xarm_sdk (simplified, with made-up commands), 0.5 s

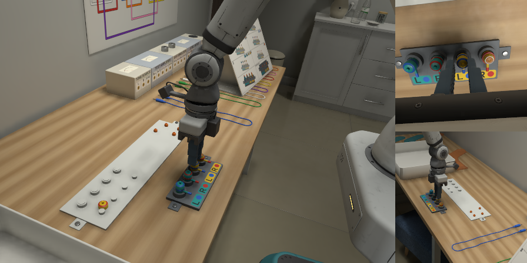R 503 61 55, 0 0 -100, -9 -100 0, 18. Base. Camera 375 597 464, 20 -83 -52, -95 -29 10
arm.set_servo_cartesian([503.4, 61.1, 54.8, 179.9, 0.1, -5.4])
arm.set_gripper_position(137)
base.move(0.0, 0.0, 0.0)

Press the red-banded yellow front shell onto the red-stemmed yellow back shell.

arm.set_servo_cartesian([557.3, 131.4, 68.3, 179.9, 0.1, -5.4])
base.move(0.2, 0.0, 0.0)
